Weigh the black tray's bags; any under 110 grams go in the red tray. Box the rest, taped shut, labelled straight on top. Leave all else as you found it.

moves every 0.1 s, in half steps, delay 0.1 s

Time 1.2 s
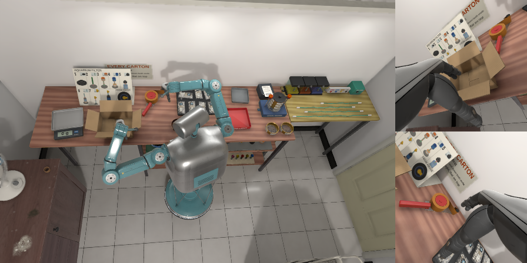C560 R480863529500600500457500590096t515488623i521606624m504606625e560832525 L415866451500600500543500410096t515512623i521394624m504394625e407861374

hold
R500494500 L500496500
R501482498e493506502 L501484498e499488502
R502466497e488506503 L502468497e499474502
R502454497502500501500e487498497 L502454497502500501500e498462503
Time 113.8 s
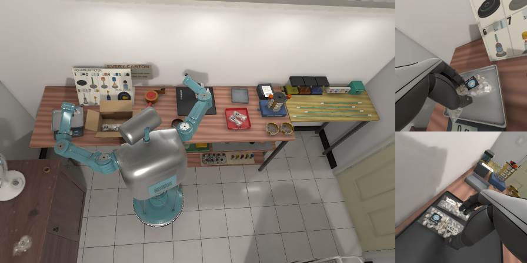C560 R543912581497598520599500514069t515505625i521589625m504589625e547842504 L311895499499600500572501431018t515474625i521441626m504441625e340851409

R506504505500500500500 L586430491500526497500
L596442491500526500500
L603456489500526500500e495486491
L608472488498526499500e498490499
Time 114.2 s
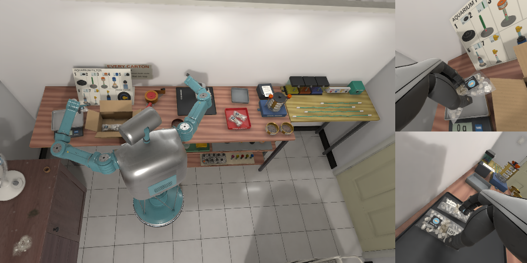C560 R546914583497598520599500514069t515505625i521589625m504589625e546842505 L329880497499600500558501418018t515474625i521441626m504441625e337847405

L611486488498524499500e502498504
L613496489500524497500
L611500488500524497500
L611500488498524499500
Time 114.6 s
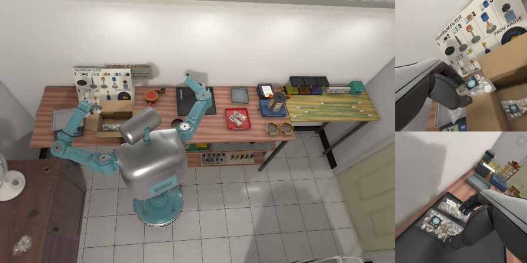C560 R546914583497598521599500514069t515505625i521589625m504589625e546842505 L355877494500600500540501408018t515474625i521441626m504441625e338847405

L611502488500524500500
L611508488500524500500
L611514488498524499500e517510536
L607516487498522499500e522510540
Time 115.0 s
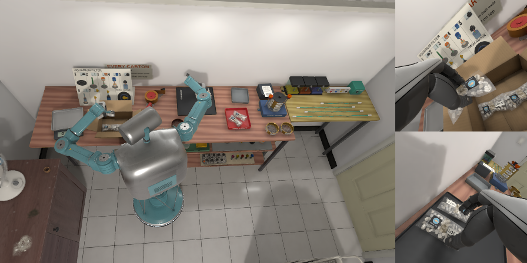C560 R546914583497598521599500514069t515505625i521589625m504589625e546842505 L379878491499600500523501403018t515474625i521441626m504441625e340849411

L600516489498522499500e525512540
L577514492500518500500
L553512493500512500500
L526506495
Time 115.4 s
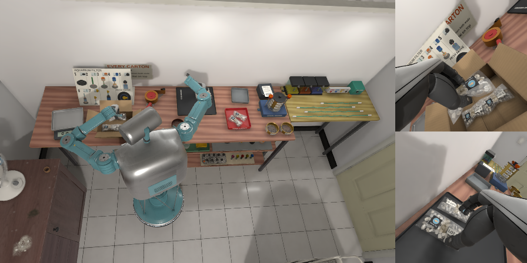C560 R546914583497598521599500514069t515505625i521589625m504589625e546842505 L398881489499600500509500400018t515474625i521441626m504441625e345851419

hold
hold
hold
R505514504
R508530506500498500500
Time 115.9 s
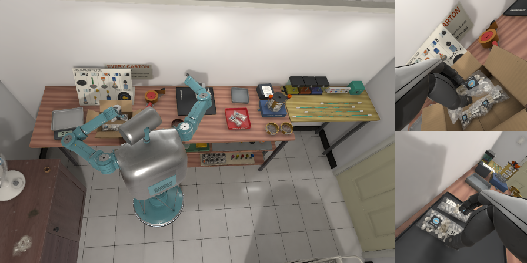C560 R546914583497598521599500514069t515505625i521589625m504589625e546842505 L400882489500600500508500400018t515474625i521441626m504441625e346852420

R509538507
R509538507500498500500
R505536506
R502532507
